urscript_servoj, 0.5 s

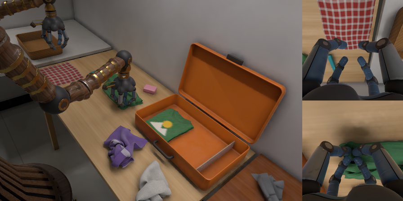R joints -11 20 -9 77 3 -97 -23, 663 -57 18, 0 0 -100, 73 68 0, 13, tips 0 -17 172, 13 -1 170, 0 15 170, -13 -1 170. L joints 92 47 -93 116 49 -106 -25, 506 464 190, 0 0 -100, -72 70 0, 50, tips 0 35 179, 35 0 179, 0 -34 179, -34 0 179. Torso joints 480. Base. Camera 101 -931 850, 52 59 -61, 79 -61 8
servoj([-0.1992, 0.3556, -0.1489, 1.3427, 0.0493, -1.6933, -0.4053]) # right
rq_move(238) # right
set_thumb([0.000, -0.017, 0.172]) # right
set_index([0.013, -0.001, 0.170]) # right
set_middle([0.000, 0.015, 0.170]) # right
set_ring([-0.013, -0.001, 0.170]) # right
servoj([1.6040, 0.8138, -1.6181, 2.0267, 0.8500, -1.8465, -0.4337]) # left
rq_move(190) # left
set_thumb([0.000, 0.035, 0.179]) # left
set_index([0.035, 0.000, 0.179]) # left
set_middle([0.000, -0.034, 0.179]) # left
set_ring([-0.034, 0.000, 0.179]) # left
set_torso([0.480])
set_base([0.000, 0.000, 0.0000])

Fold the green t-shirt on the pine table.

servoj([-0.1987, 0.3573, -0.1485, 1.3320, 0.0502, -1.6856, -0.4064]) # right
rq_move(255) # right
set_thumb([0.000, -0.003, 0.166]) # right
set_index([-0.006, 0.000, 0.160]) # right
set_middle([0.000, -0.004, 0.161]) # right
set_ring([0.006, 0.000, 0.160]) # right
servoj([1.6023, 0.8139, -1.6173, 2.0251, 0.8502, -1.8464, -0.4336]) # left
set_thumb([0.000, 0.034, 0.179]) # left
set_index([0.034, 0.000, 0.179]) # left
set_base([0.000, 0.000, -0.0006])
